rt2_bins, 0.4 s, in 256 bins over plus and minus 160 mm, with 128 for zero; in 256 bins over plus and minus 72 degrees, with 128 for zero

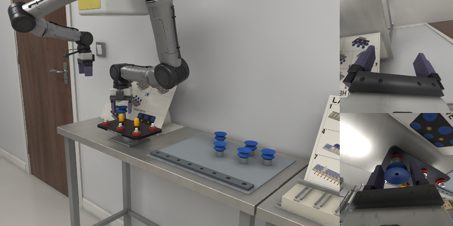R 77 121 103, 0 0 -100, 85 -53 0, 61. L 24 475 231, 0 0 -100, 0 100 0, 94. Base. Camera -478 -1253 489, 49 83 -26, 86 -50 1

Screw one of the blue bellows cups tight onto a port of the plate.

0 128 128 128 128 127 218 89 128 128 128 128 128 128 0 128 128 128
